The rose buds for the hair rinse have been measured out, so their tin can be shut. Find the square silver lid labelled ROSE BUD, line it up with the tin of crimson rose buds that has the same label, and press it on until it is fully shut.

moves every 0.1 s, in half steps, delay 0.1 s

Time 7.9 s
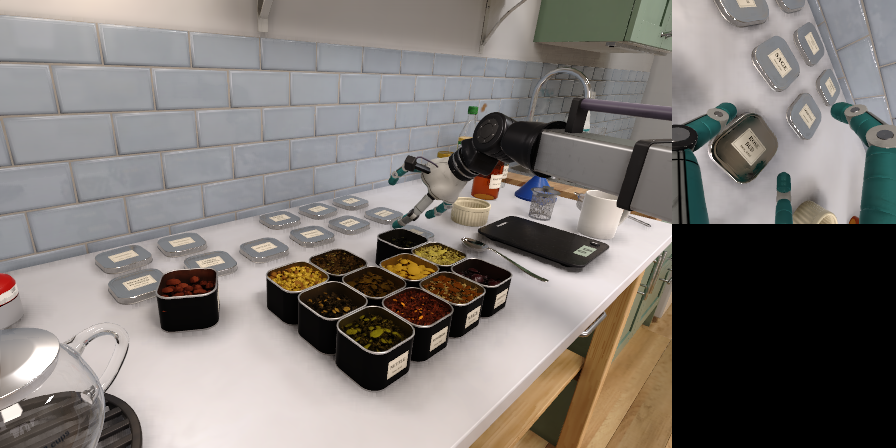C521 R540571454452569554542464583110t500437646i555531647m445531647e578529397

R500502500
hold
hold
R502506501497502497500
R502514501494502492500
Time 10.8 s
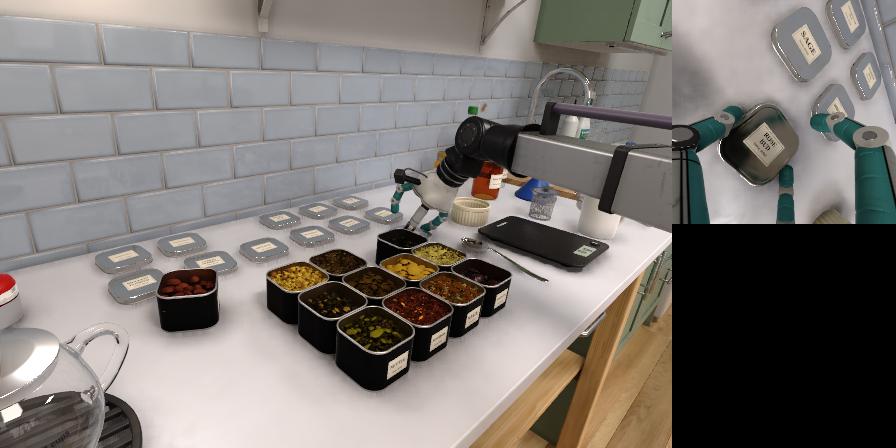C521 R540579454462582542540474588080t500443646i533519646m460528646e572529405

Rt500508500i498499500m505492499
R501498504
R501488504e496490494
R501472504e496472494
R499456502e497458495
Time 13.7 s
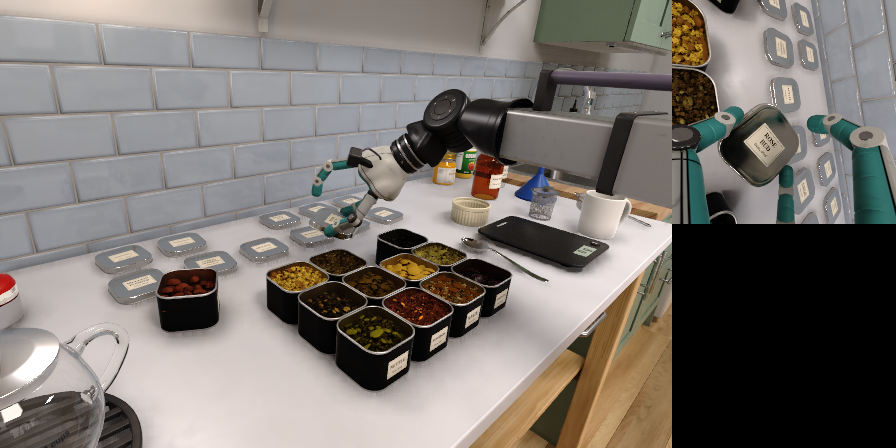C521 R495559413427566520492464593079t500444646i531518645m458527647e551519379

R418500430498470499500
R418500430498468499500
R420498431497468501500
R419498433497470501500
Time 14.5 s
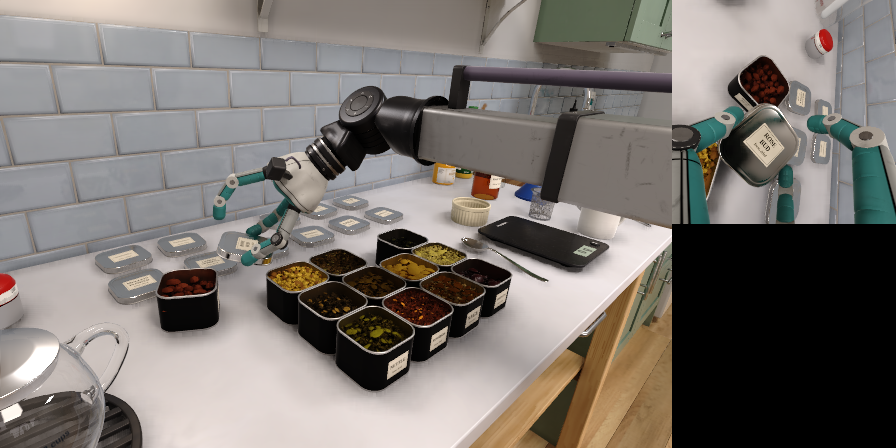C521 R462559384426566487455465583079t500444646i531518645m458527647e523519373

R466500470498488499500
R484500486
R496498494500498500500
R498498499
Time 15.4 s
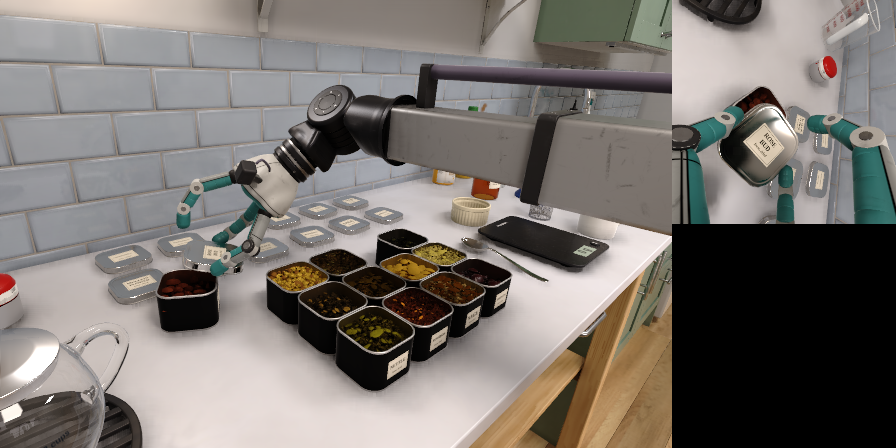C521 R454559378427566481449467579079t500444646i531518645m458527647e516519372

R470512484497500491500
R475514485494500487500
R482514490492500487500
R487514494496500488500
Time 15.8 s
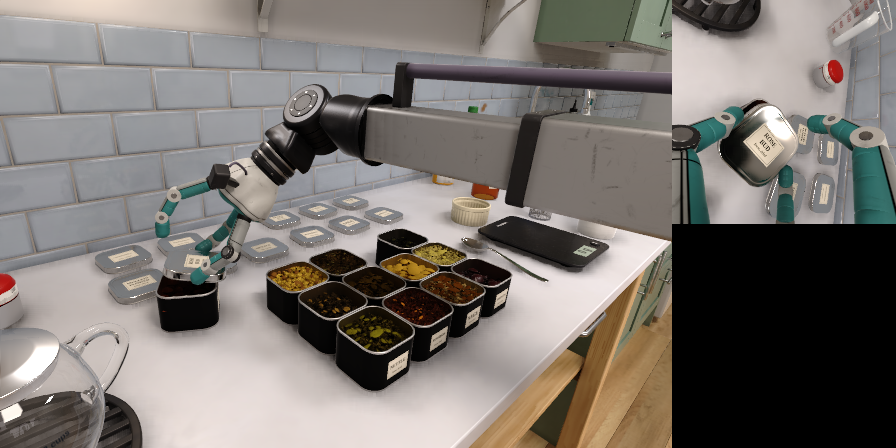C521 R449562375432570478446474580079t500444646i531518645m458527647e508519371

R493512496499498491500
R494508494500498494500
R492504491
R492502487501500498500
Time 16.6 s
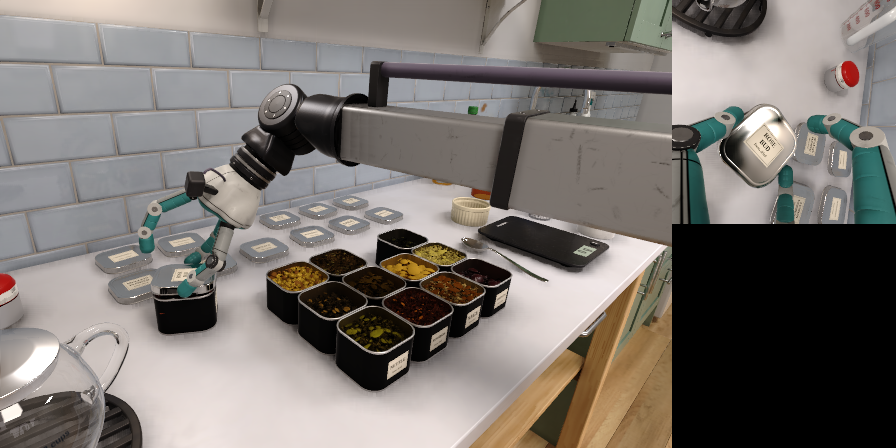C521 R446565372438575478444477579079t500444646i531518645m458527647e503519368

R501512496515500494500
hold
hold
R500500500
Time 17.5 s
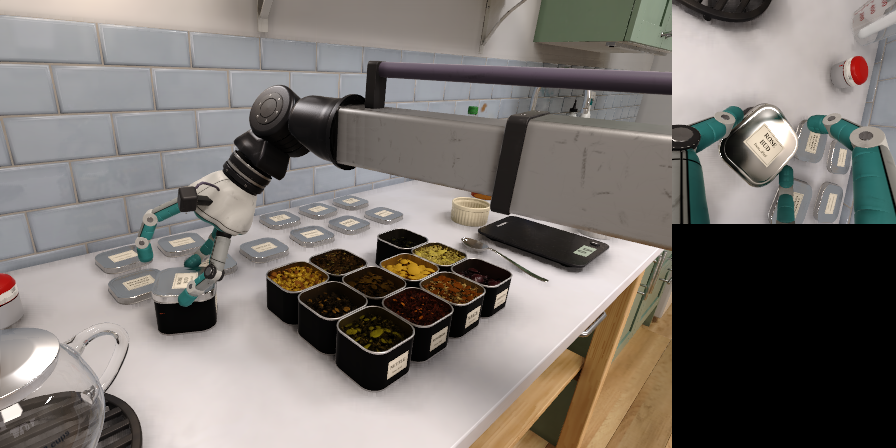C521 R446567371440578484443472577080t500444646i531518645m458528647e502519365

Rt500499500m499500500
Rt500499500i502501500m499500500
Rt500497500i503502500m497501500
Rt500493500i508505501m493502500
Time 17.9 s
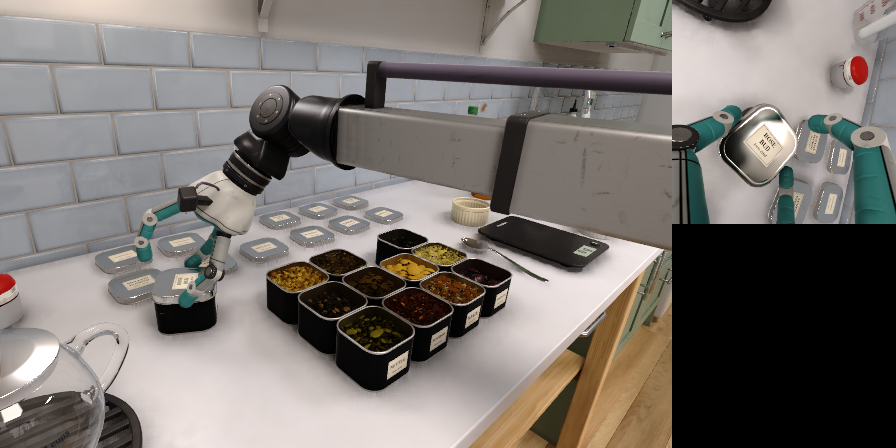C521 R446567371440578484443472577083t500442646i533519645m456529647e502519365

Rt500493500i513507501m492502500
Rt500496500i515508501m494501500
Rt500501500i512507500
hold
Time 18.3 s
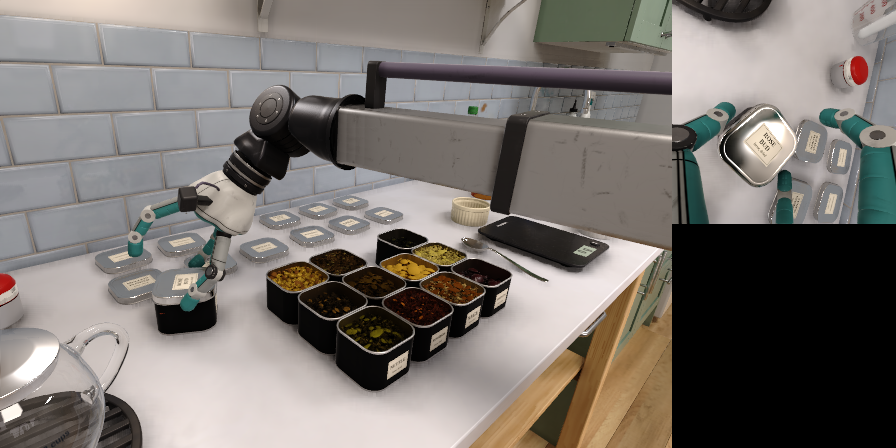C521 R446567371440578484443472577103t500436646i548527647m449530647e502519365

Rt500503500i504502500
Rt500503500i502501500
Rt500503500
R500496500503498503500
R503490499506496508500t500503500i499499500m501499500
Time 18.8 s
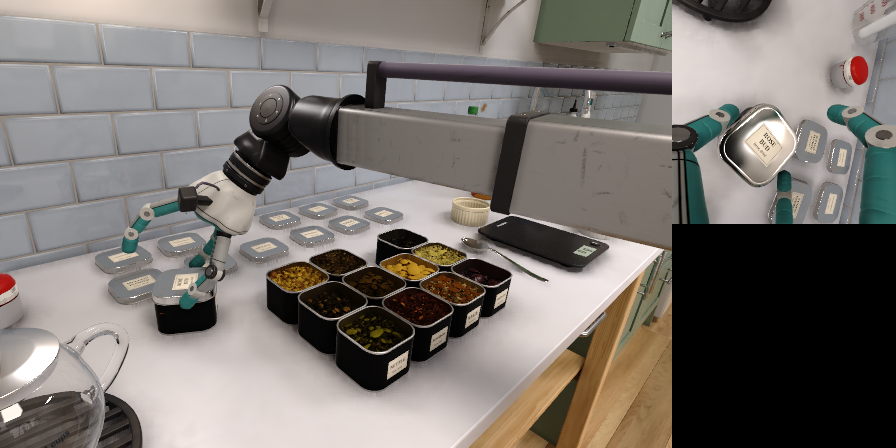C521 R446567371439578485443471577103t500440646i551530647m449530647e502519364

R504484499504498512500t500506500i495497500m504497500
R504482499500498513500t500509500i492496500m507495500
R503484499499500510500t500510500i490495500m509494500
R502488501497500508500t500508500i490494500m510494500
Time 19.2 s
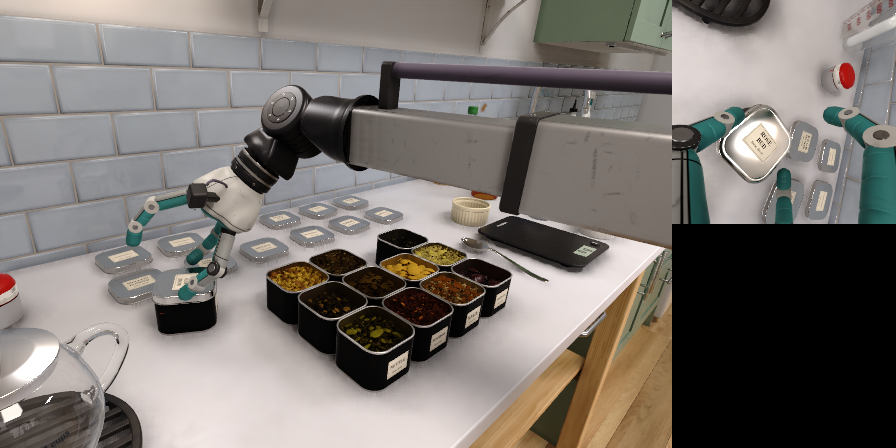C521 R447563371433573485445466576088t500449646i545526647m454526647e506519364

R503492499498500506500t500506500i490494500m511494500
Rt500505500i491495500m510495500
Rt500507500i496497500m504498500
R500500500501500498500t500504500i497498500m504498500
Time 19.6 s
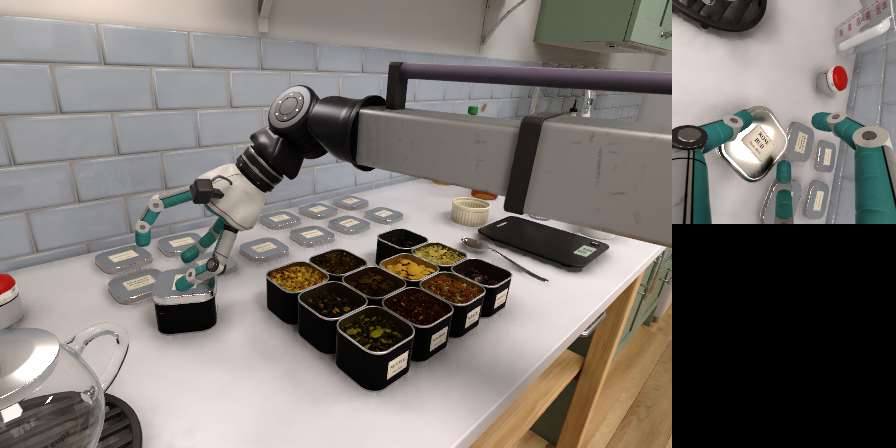C521 R447562371432571484445465576067t500456646i534520647m465520647e508519364

R500504500t500504500m502499500
R501506498501500496500t500501500
R500508500501500496500t500504500i494497499m506497499
R500506500502500494500t500501500i499500500m501500500
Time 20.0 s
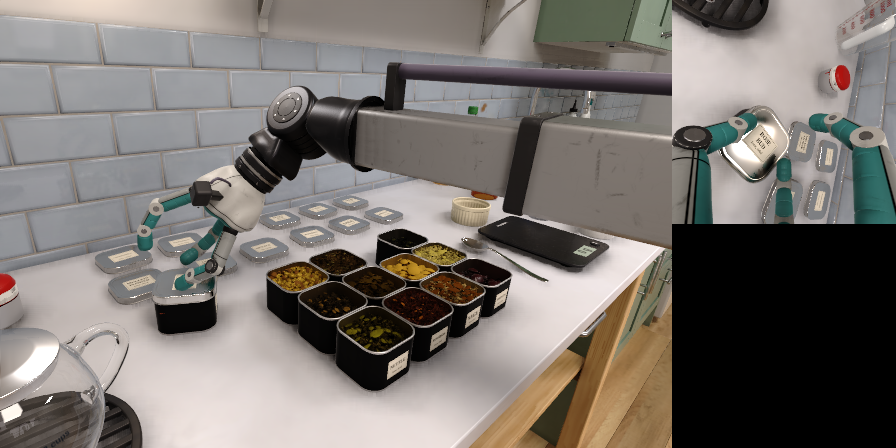C521 R447563371433573484445465576061t500460646i533519647m468519647e507519364

R498508499503500492500i499499500m501499500
R498508499501500492500t500501500i502501500m498501500
R498508499500500494500
R500508500502500494500
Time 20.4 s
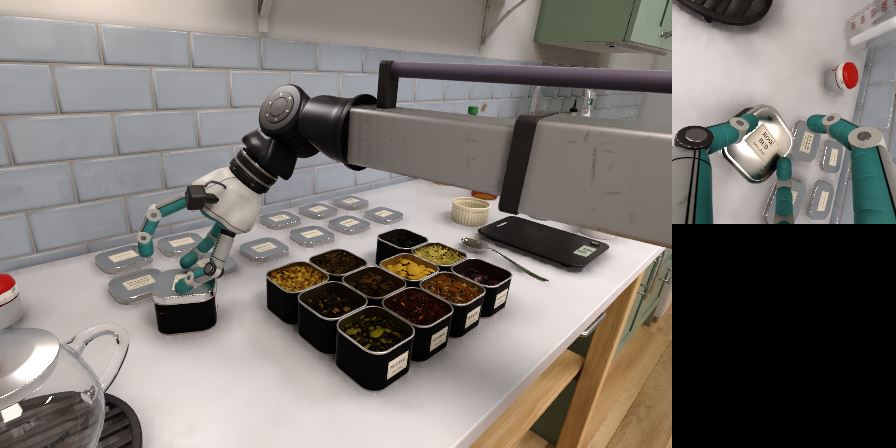C521 R447565371437576485443468576059t500461646i532519646m468519646e505518364

R499508497502500494500
R498508499t500499501
R497508501501500496500
R497508503m498498501
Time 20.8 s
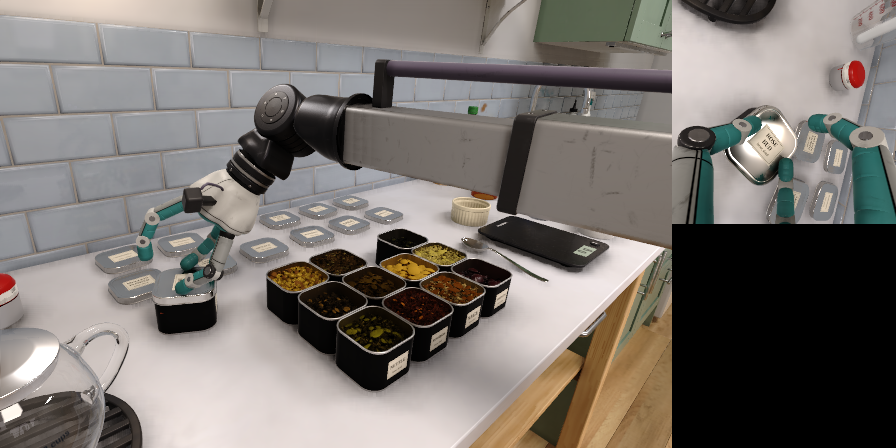C521 R447566370439578485443469576057t500465646i533519646m470522646e503519363

R495506503503500497500t500495502m497497501
R494506504t500494502m496496501
Rt500493502
Rt500492502m495495501
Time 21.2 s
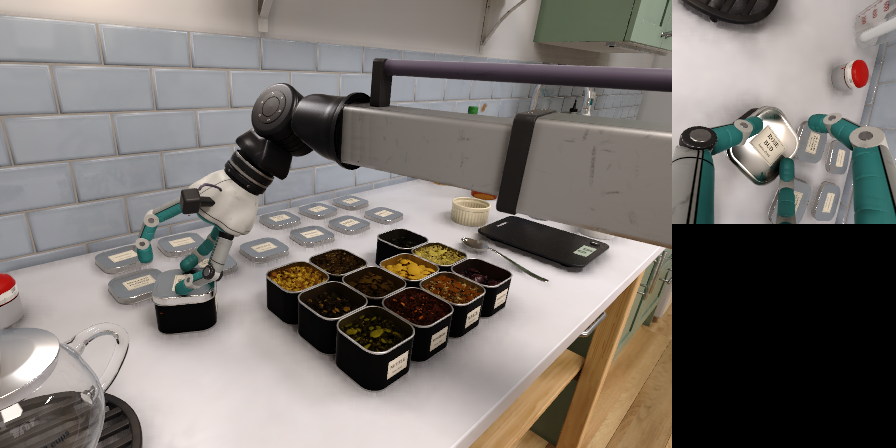C521 R447566370440579485442470576057t500466645i533519646m470522646e503518363

R496504505t500491502
R496496505501498509500t500490503m494494501
R498484506499498515500t500488503i501501500m492495501
R501472504497500522500t500484502i504503500m489498501
R504464499496500524500t500482501i507504501m486503501
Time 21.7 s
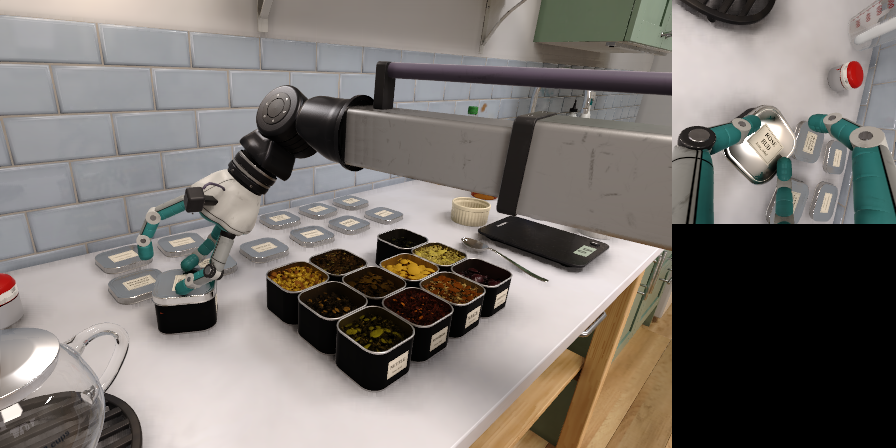C521 R447565371436575484444467576063t500458648i533519646m465517647e506519364

R506466500497500522500t500492499i509505500m492507500
R506474502497500516500t500496499i510506500m494509499
R502484501499500510500t500497499i511506500m495509499
Rt500493500i511506500m492507500
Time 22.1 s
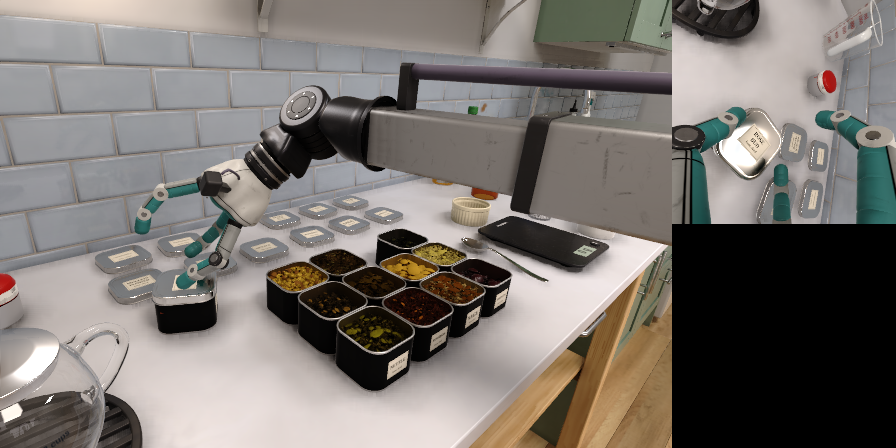C521 R448559371426565482448462577087t500446647i543525647m455524647e512519365

Rt500490500i511506500m491506500
Rt500489500i510506500m490506500
Rt500489500i510506500m490506500
Rt500489500i510506500m490506500
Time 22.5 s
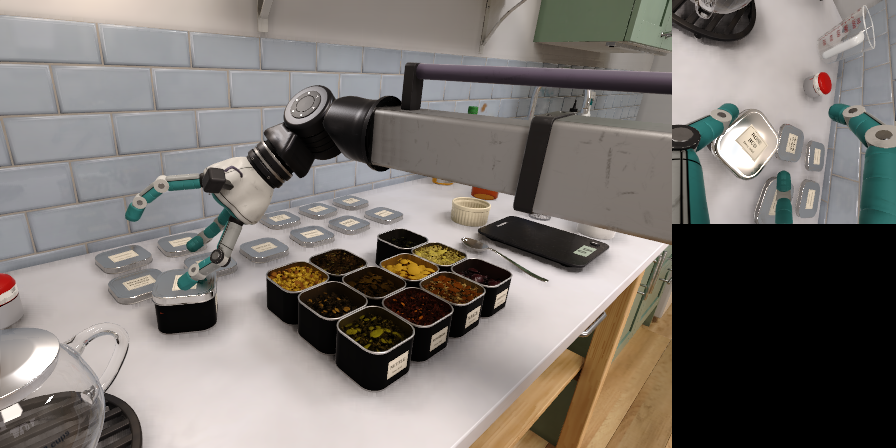C521 R448558371425564483449461577113t500435647i556532647m445532647e512519364

Rt500489500i510506500m490506500
Rt500491500i510506500m490506500
Rt500492499i507504499m492505499
hold
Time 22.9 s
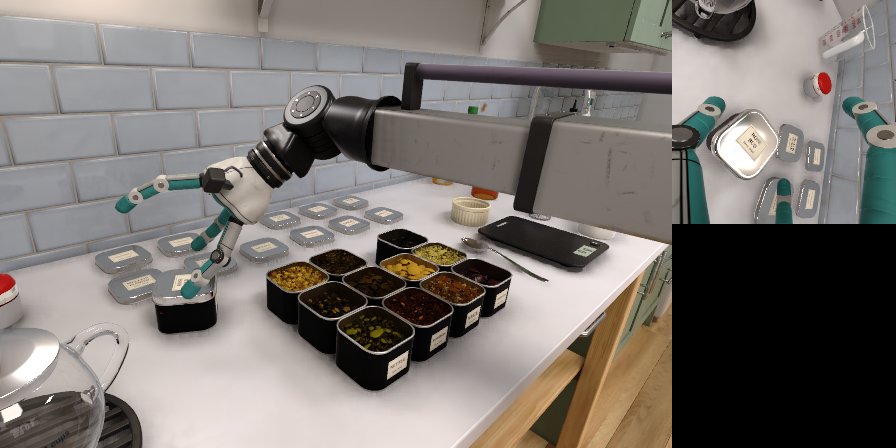C521 R447558371425564483449461577142t500422647i569540647m431539647e512519364

R500494500m499501500
R500482500t500499500e500482500
R500466500i501500500e500466500
R500450500e504456501
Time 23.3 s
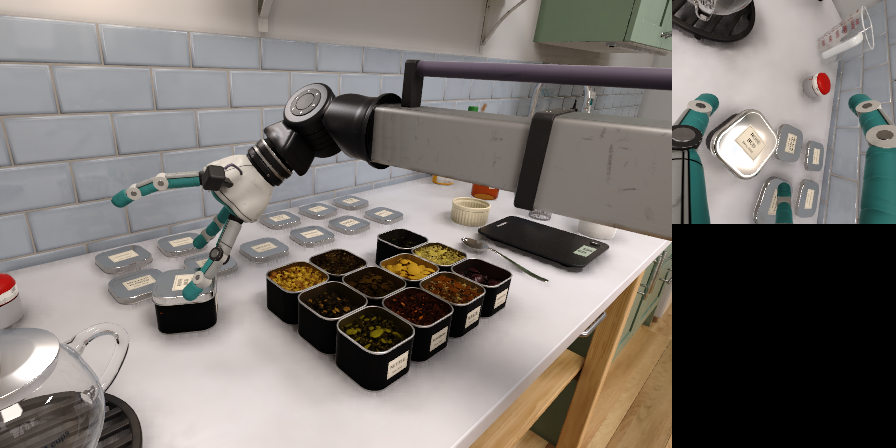C521 R447556371425564483449461577142t500418646i570541646m429541647e512515364

R500440500e506452502
R502440501e506452502
R500442500e504452501
R500446500e500454500
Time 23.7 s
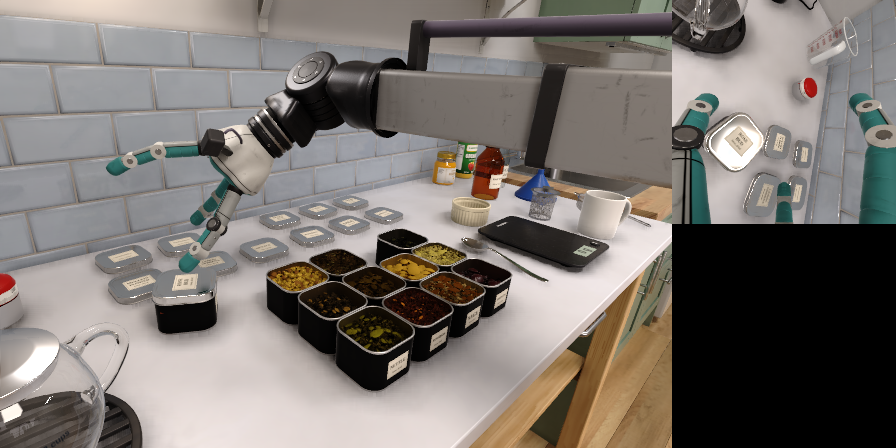C521 R448545371424563482450461577142t500418646i571541646m429541647e513505365

R500450500e500454500
R500458500e496454499
R500472500e496466499
hold
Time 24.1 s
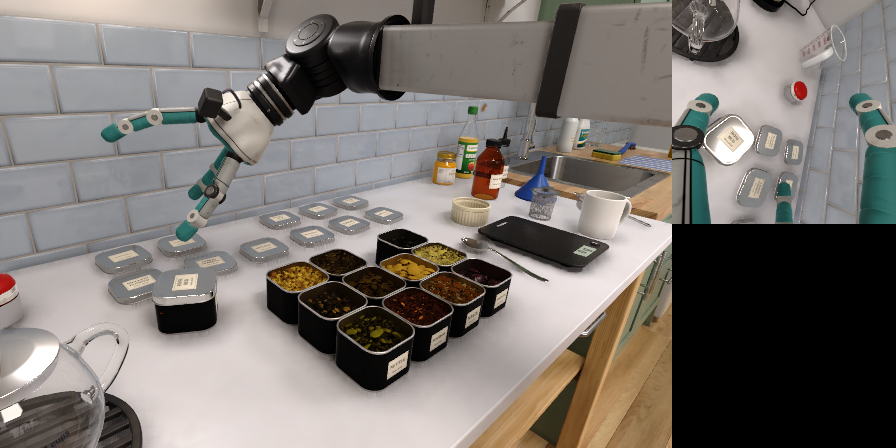C521 R448536371425564483449461577142t500418646i571541646m429541647e512496365

hold
hold
hold
hold
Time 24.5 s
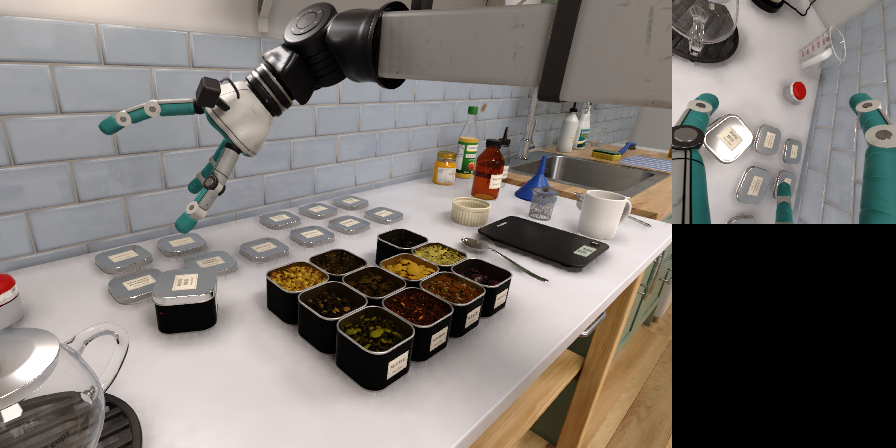C521 R448536371425564483449461577142t500418646i571541646m429541647e512496365

hold
hold
hold
hold
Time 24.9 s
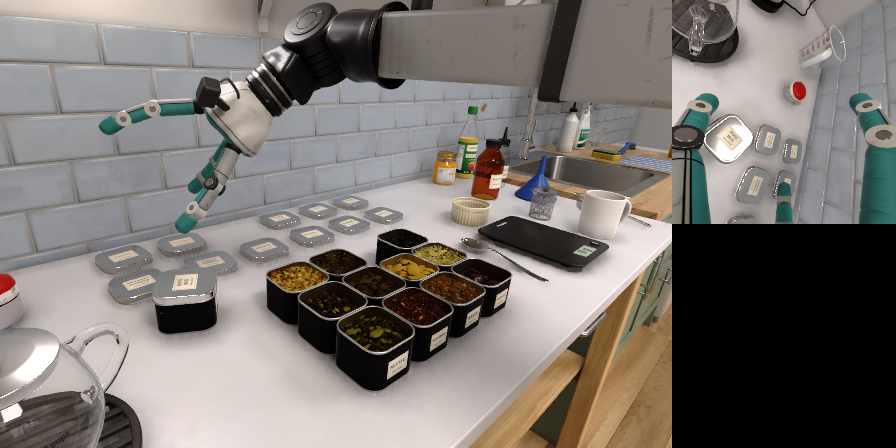C521 R448535371425564483449461577142t500418646i571541646m429541647e512496365

hold
hold
hold
hold
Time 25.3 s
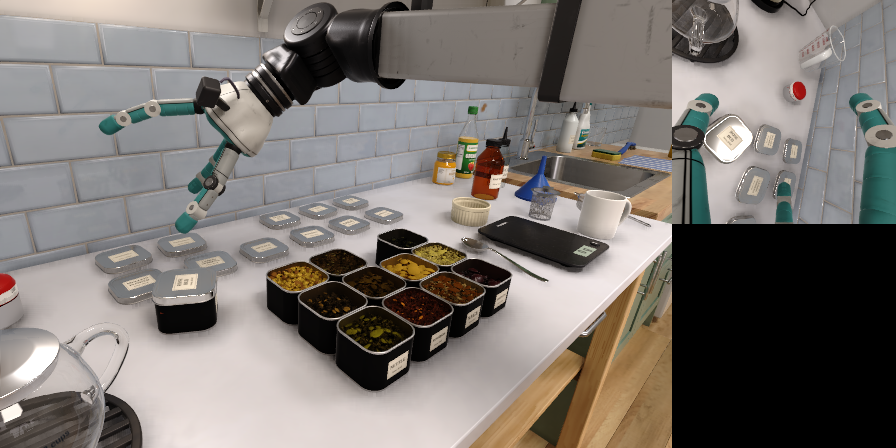C521 R448535371425564483449461577142t500418646i571541646m429541647e512496365

done
